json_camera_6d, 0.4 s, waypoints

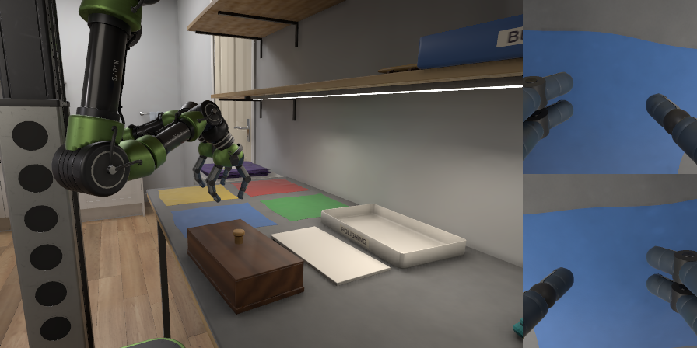R -95 61 946, -2 98 19, -92 6 -40, 54, tips 0 -36 145, 12 35 146, -12 35 146. L -167 26 1107, -1 98 20, 92 -7 40, 54, tips 0 36 145, 12 -35 146, -12 -35 146. Base. Camera 1147, 1 -98 -20
{"right": {"position": [-0.095, 0.061, 0.946], "rotation": [0.401, 0.182, -0.898, -0.916, 0.060, -0.396], "gripper": 0.054, "thumb": [0.000, -0.036, 0.145], "index": [0.012, 0.035, 0.146], "middle": [-0.012, 0.035, 0.146]}, "left": {"position": [-0.167, 0.026, 1.107], "rotation": [-0.403, -0.184, 0.897, 0.915, -0.070, 0.397], "gripper": 0.054, "thumb": [0.000, 0.036, 0.145], "index": [0.012, -0.035, 0.146], "middle": [-0.012, -0.035, 0.146]}, "base": [0.000, 0.000, 0.000]}

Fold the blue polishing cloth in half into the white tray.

{"right": {"position": [-0.096, 0.093, 0.952], "rotation": [0.400, 0.182, -0.898, -0.916, 0.059, -0.396], "gripper": 0.055, "thumb": [0.000, -0.036, 0.146], "index": [0.012, 0.036, 0.146], "middle": [-0.012, 0.036, 0.146]}, "left": {"position": [-0.168, 0.058, 1.113], "rotation": [-0.403, -0.184, 0.896, 0.915, -0.070, 0.397], "gripper": 0.055, "thumb": [0.000, 0.036, 0.145], "index": [0.012, -0.036, 0.147], "middle": [-0.012, -0.036, 0.146]}, "base": [0.000, 0.000, 0.000]}
